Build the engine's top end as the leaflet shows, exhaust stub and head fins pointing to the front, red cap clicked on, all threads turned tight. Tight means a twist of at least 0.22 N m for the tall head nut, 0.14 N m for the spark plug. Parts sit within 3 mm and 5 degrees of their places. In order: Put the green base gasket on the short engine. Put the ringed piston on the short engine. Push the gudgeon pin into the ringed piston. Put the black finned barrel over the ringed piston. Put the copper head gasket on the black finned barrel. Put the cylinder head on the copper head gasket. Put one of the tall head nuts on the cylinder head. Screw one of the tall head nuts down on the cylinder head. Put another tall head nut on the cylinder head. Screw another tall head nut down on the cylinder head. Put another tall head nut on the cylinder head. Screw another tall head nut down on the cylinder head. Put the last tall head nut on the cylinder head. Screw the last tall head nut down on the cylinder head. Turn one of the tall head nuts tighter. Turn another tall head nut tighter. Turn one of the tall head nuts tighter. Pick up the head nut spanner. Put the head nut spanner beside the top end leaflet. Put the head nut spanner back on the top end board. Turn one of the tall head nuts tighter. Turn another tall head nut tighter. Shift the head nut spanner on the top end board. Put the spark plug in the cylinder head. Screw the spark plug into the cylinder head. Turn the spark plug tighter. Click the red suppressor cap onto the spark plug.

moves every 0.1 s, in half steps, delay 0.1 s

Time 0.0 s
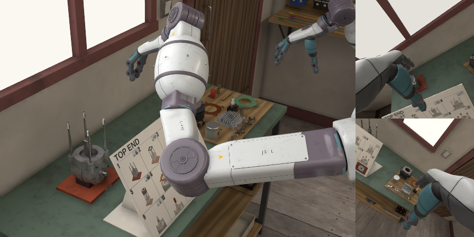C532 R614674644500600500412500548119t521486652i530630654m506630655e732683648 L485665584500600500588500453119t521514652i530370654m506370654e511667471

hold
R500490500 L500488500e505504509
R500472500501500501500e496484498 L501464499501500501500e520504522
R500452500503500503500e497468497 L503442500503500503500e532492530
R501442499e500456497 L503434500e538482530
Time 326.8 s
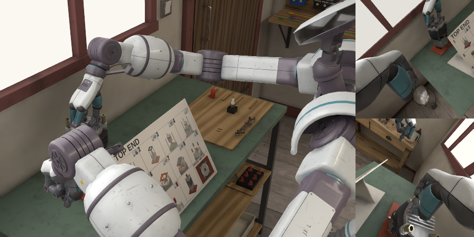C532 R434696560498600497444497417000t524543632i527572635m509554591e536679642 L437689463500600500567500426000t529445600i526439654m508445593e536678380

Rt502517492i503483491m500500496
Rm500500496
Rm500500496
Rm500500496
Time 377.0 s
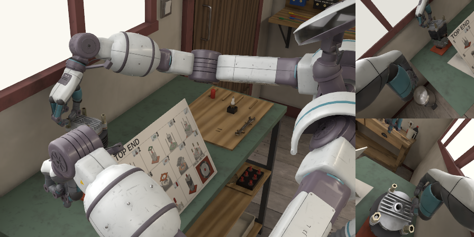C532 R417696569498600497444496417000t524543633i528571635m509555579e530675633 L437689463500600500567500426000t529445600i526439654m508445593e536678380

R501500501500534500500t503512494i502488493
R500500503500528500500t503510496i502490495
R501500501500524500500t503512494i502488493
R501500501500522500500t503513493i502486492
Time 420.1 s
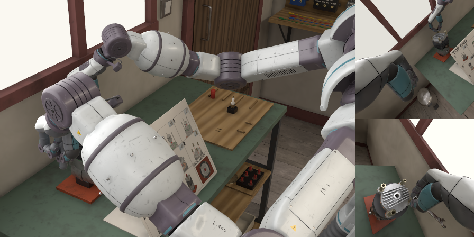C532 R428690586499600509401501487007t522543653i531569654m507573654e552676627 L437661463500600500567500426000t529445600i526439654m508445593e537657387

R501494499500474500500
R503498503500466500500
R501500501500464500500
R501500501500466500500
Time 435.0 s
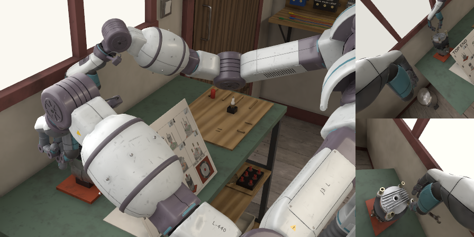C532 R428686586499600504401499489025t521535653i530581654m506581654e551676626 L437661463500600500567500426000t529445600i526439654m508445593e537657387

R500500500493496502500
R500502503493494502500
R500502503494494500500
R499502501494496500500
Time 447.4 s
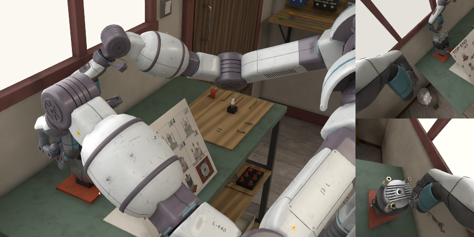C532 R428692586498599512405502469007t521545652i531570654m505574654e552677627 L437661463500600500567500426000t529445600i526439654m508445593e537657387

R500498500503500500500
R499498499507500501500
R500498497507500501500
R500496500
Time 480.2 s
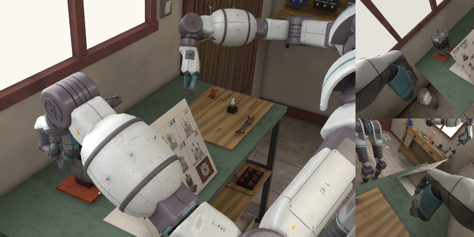C532 R517704645501600500485500401008t524538633i526579635m509554592e626659687 L437661463500600500567500426000t529445600i526439654m508445593e537657387

R405442468500540503500
R408442468500540503500e441488488
R408442468500540503500e440484486
R407444463500540503500e437486484
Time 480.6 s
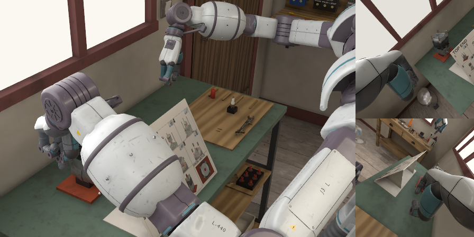C532 R497692638501600500457500410008t524538633i526579635m509554592e613658685 L437661463500600500567500426000t529445600i526439654m508445593e537657387

R408452453500538503500e435490479
R413462438500538503500
R417472425502536504500
R424486413500532506500
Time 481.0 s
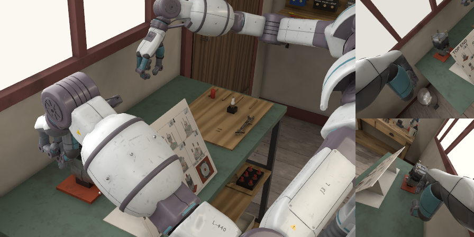C532 R479682628501600499434500425008t524538633i526579635m509554592e599655680 L437661463500600500567500426000t529445600i526439654m508445593e537657387

R431496406500530506500
R437500403499528504500e439504464
R437502403499528504500
R437500403500528506500
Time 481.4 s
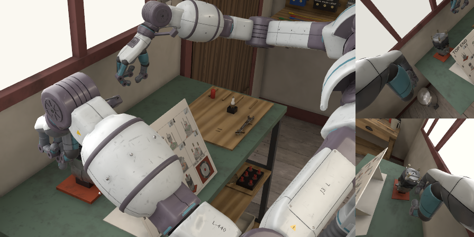C532 R464681608499600498420498441008t524538633i526579635m509554592e585656672 L437661463500600500567500426000t529445600i526439654m508445593e537657387

R435502402500528506500
R435502402499528504500
R435502402499528504500e427500437
R437500403502528504500
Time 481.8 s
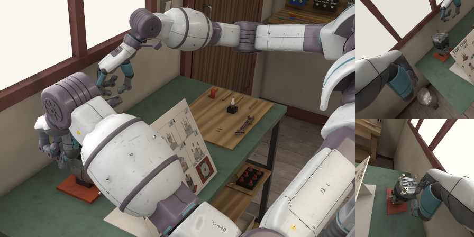C532 R451681588497600497409496458008t524538633i526579635m509554592e570657661 L437661463500600500567500426000t529445600i526439654m508445593e537657387

R437502403502528504500
R441518407502524504500
R447532415502518504500
R461542436500510503500
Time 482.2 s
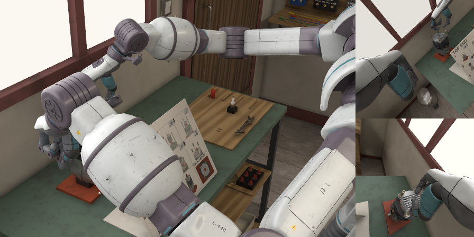C532 R438683569495600498403495476008t524538633i526579635m509554592e556657646 L437661463500600500567500426000t529445600i526439654m508445593e537657387

R476540457
R490528481e494508486
hold
hold
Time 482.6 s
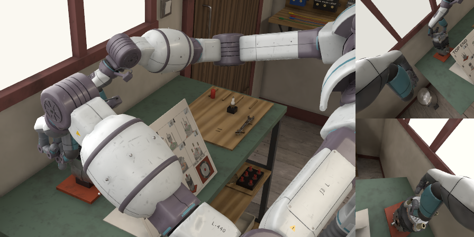C532 R433689561495600498403494478008t524538633i526579635m509554592e550660637 L437661463500600500567500426000t529445600i526439654m508445593e537657387

hold
hold
hold
hold
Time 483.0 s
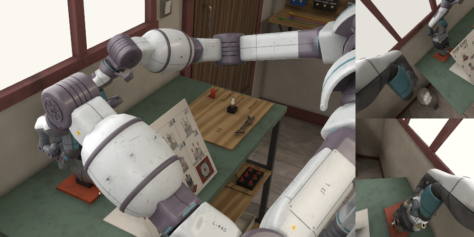C532 R433689561494600498403494478008t524538633i526579635m509554592e551660637 L437661463500600500567500426000t529445600i526439654m508445593e537657387

hold
R501512499501496501500
R501524496501492501500
R501528496
R499520499
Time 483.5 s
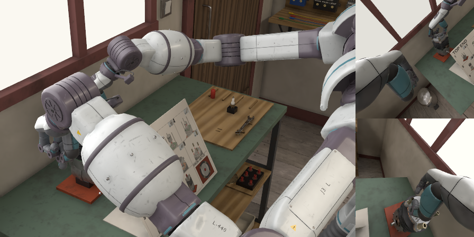C532 R434692561494600499403494476008t524538633i526579635m509554592e551661637 L437661463500600500567500426000t529445600i526439654m508445593e537657387

R499516499
R500516500
R500510500
R500504500
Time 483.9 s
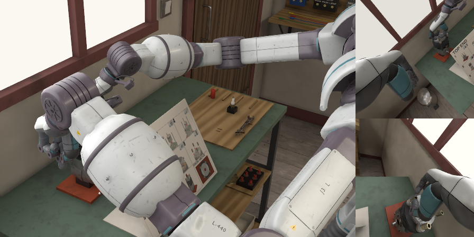C532 R433696560494600499403494475008t524538633i526579635m509554592e552663637 L437661463500600500567500426000t529445600i526439654m508445593e537657387

hold
hold
R501502501
R501504501
R501504501
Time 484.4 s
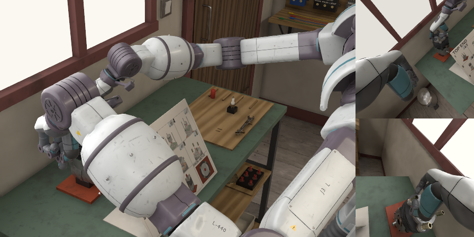C532 R433697560494600499403493475008t524538633i526579635m509554592e552664637 L437661463500600500567500426000t529445600i526439654m508445593e537657387

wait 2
Rt500501500i500498500
Rt500505500i500495500
hold
Ri500495500
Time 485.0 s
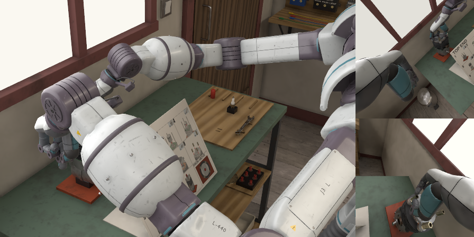C532 R434697560494600499403493475004t524540633i526576635m509554592e552664637 L437661463500600500567500426000t529445600i526439654m508445593e537657387

Rt500498500i500495500
Ri500495500
Rt501502499i501498499
Rt502510496i502492495m500500497
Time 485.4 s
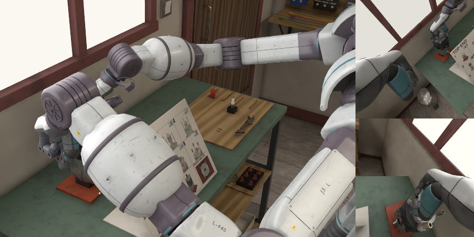C532 R434697560494600499403493475003t524540633i527571636m509554592e552664637 L437661463500600500567500426000t529445600i526439654m508445593e537657387

Rt502517492i503486491m500499496
Rt502517491i503485490
R500500500500498500500t502518492i503484491m500500496
Rm500500496
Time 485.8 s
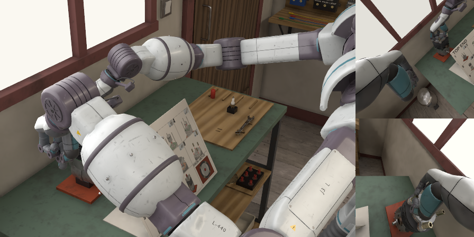C532 R434697561494600499403494475000t524542633i527571634m509553589e552664637 L437661463500600500567500426000t529445600i526439654m508445593e537657387

Rm500500496
R500500500t502517491m500500496
hold
R500500500500502500500m500500496
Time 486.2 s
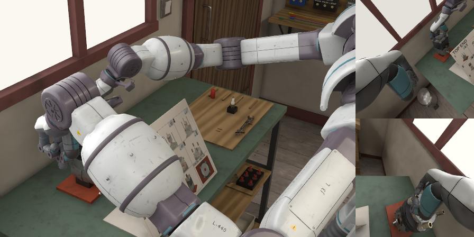C532 R434697561494600499404494474000t524543633i527571635m509553583e552664637 L437661463500600500567500426000t529445600i526439654m508445593e537657387

R500500500500510500500
R500500500500516500500
R500500500500520500500m500502498
R500500500500522500500
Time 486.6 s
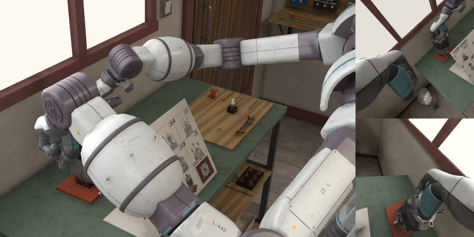C532 R434697561494600499402494482000t524543633i527571635m509553580e552664636 L437661463500600500567500426000t529445600i526439654m508445593e537657387

R500500500500524500500
R500500500500522500500
hold
hold
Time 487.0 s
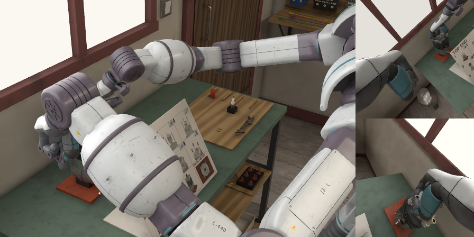C532 R434697560493600499400493498000t522543633i527571635m509555579e551665634 L437661463500600500567500426000t529445600i526439654m508445593e537657387

R500500503501502499500
hold
hold
R501500501500508500500e497494497
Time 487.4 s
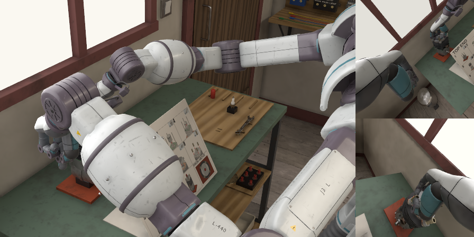C532 R434697560494600500400494498000t522543633i527571635m509555579e551665634 L437661462500600500567500426000t529445600i526439654m508445593e537657387

R501500501500514500500e494494495
R500500500500512500500
hold
Rt506517491
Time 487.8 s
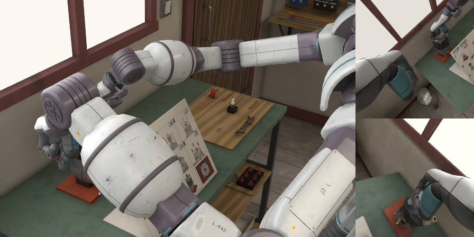C532 R434697560493600500400493505000t521543633i528571635m509555579e550665633 L437661462500600500567500426000t529445600i526439654m508445593e537657387

R500500503
R500500503501502499500
R501500501501510499500
R501500501500516500500
R501500501500512500500
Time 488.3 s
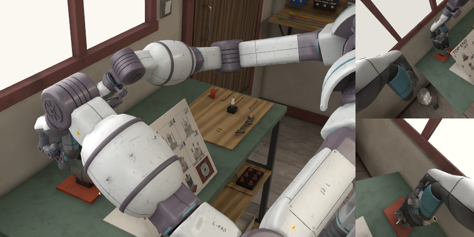C532 R434697560493600501400493506000t521543633i528571635m509555579e550665633 L437661463500600500567500426000t529445600i526439654m508445593e537657387

hold
Rt508518491i503484491
hold
R500500503
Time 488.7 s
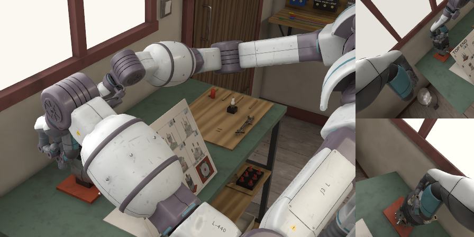C532 R434697560493600501401493512000t520543633i527571635m509555579e549665632 L437661463500600500567500426000t529445600i526439654m508445593e537657387

R499500499499510499500
R500500497499516499500
R500500497501512499500
hold
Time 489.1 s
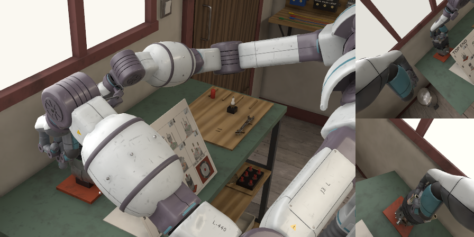C532 R434697561494600501402494517000t522543633i527571635m509555579e549666631 L437661463500600500567500426000t529445600i526439654m508445593e537657387

hold
hold
Rt503509496i501491496
Rt500499500i500499500
Ri500501500
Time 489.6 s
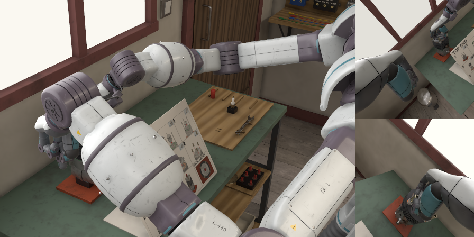C532 R434697561494600502402494519000t522543633i527571636m509555579e549665630 L437661463500600500567500426000t529445600i526439654m508445593e537657387

hold
Rt501499500i500502500
hold
Rt501495500i499506500m500500501
Rt502494500i499506499m500499507
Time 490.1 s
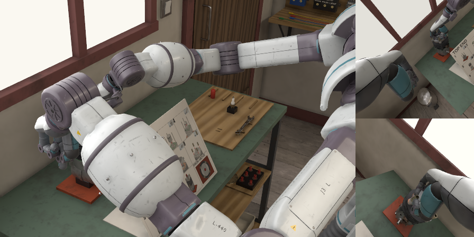C532 R434697560494600502402494519003t522541633i527573636m509555579e548665630 L437661463500600500567500426000t529445600i526439654m508445593e537657387

Rt502495500m500500507
Rt502499500i500502500m500500507
Rt501502500m500500507
Rm499499506
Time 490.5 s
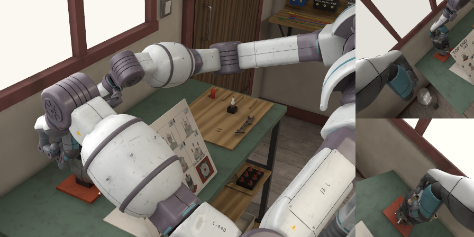C532 R434697560494600502402494519011t524536633i526579635m509555587e548665630 L437661463500600500567500426000t529445600i526439654m508445593e537657387

Rm499500505
hold
hold
R500474500
R500450503500498500500
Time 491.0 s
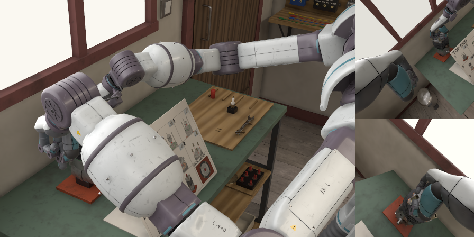C532 R434697560494600502402494519009t524538633i526579635m508555592e548665630 L437661463500600500567500426000t529445600i526439654m508445593e537657387

R506448511499486501500
R514472523499474499500e519484541
R517488534500468500500e528490552
R518494537500466500500
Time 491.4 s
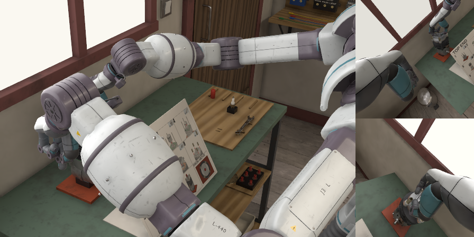C532 R435689562494600501401494513009t524538633i526579635m508555592e549662634 L437661462500600500567500426000t529445600i526439654m508445593e537657387

R519502536499464499500
R519502536497464500500
R517500534497464500500
R517500534499464499500
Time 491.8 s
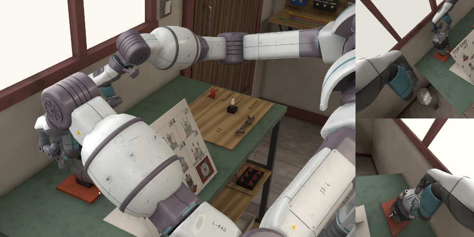C532 R439688570493600500401493485009t524538633i526579635m508555592e556661644 L437661463500600500567500426000t529445600i526439654m508445593e537657387

R516500533499466499500
R516502530499470499500
R511512521499478499500
R505518512499488499500
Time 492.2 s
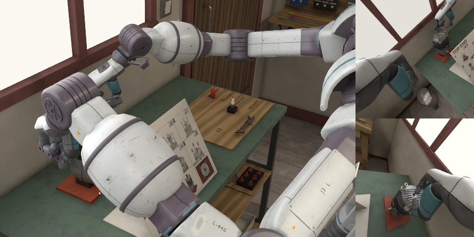C532 R443688576494600498408494462009t524538633i526579635m508555592e561661651 L437661463499600500567500426000t529445600i526439654m508445593e537657387

R502516504
hold
R500500500500500500500
hold
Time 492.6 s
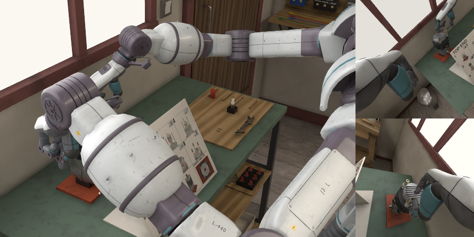C532 R443690578494600497410494457009t524538633i526579635m508555592e563662651 L437661463500600500567500426000t529445600i526439654m508445593e537657387

hold
R501514499
R501528499e506506503
R501532499
R499522501
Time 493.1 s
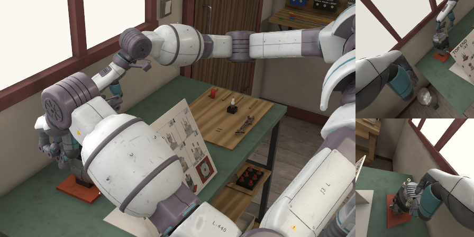C532 R444694578495600497410494457009t524538633i526579635m508555592e563663652 L437661463500600500567500426000t529445600i526439654m508445593e537657387

R500514500
hold
hold
R500504500
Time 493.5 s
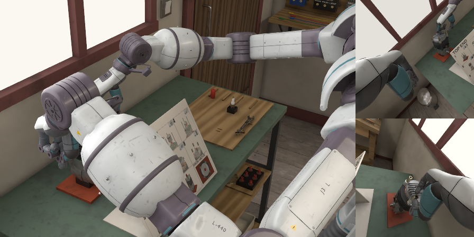C532 R443697578494600497410494457009t524538633i526579635m508555592e564664652 L437661463500600500567500426000t529445600i526439654m508445593e537657387

R501508501
hold
hold
hold
hold
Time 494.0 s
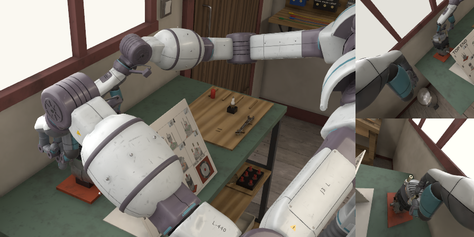C532 R444697578494600497410494457009t524538633i527579636m508555592e564664652 L437661463500600500567500426000t529445600i526439654m508445593e537657387

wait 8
Ri500498500
Rt500504500i500495500
Ri500495500
Rt500504500i500495500
Rt500503500i500495500
Rt500503500i500495500
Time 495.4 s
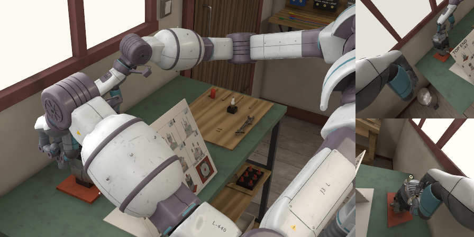C532 R444697578494600497410494457003t524541633i527574636m508555592e564664652 L437661463500600500567500426000t529445600i526439654m508445593e537657387

Rt500503500i501494500
Rt500504500i500499500
Rt500504499i500500499
Rt500502499i500496498
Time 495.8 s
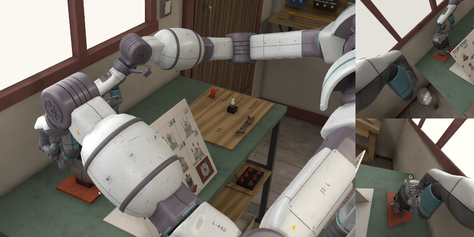C532 R444697578494600497410494457000t524544634i527571636m508555593e564664652 L437661463500600500567500426000t529445600i526439654m508445593e537657387

Rt501508495i502489494m500499497
Rt502515492i503483491m501499496
Rt502518490i504481489
R501502499t502518490m500500496
Ri498482489m500500496
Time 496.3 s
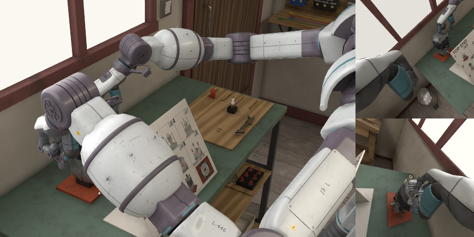C532 R443697578495600497410494457000t524544633i532569636m509554590e564664652 L437661463500600500567500426000t529445600i526440654m508445593e537657387

Rt505518491m500500496
Rm500500496
R499502504500502500500m500500496
R499502504500510500500m500500496
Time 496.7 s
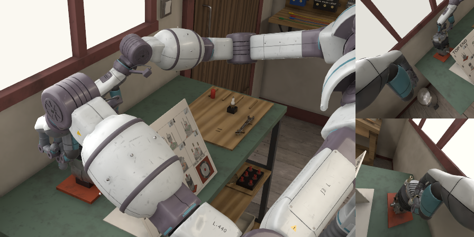C532 R444697577494600497410494457000t522545633i528569636m509554585e564664651 L437661462499600500567500426000t529445600i526440654m508445593e537657387

R500502503500518500500m500500496
R500502503500522500500
R499502504500524500500t505518490i503481488m500501498
R499502504503526500500
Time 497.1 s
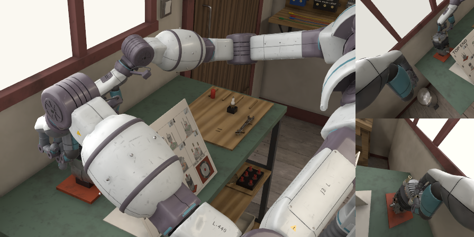C532 R444697577494600497406494466000t521545633i528569636m509554580e564665651 L437661462500600500567500426000t529445600i526439654m508445593e537657387

R499502504503524500500
R499502504500516500500
hold
hold
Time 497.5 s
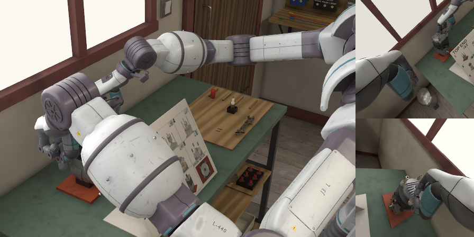C532 R444697577494600499402494480000t521544633i527569636m509555579e563666650 L437661462500600500567500426000t529445600i526440654m508445593e537657387

R499500501500500500500
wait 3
R500500500500500500500
hold
hold
